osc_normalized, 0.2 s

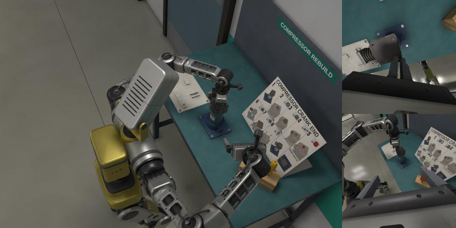R 394 -228 1253, 28 76 -59, 94 -34 0, 110. L 512 96 1021, 1 0 -100, -49 -87 -1, 8. Base. Camera -154 -715 2343, 26 52 -81, 91 -41 3

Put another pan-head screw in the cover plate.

[0.000, 0.000, 0.000, 0.000, 0.000, 0.000, -1.00, -0.003, 0.001, -0.033, 0.000, 0.000, 0.000, 1.00, 0.000, 0.000, 0.000]
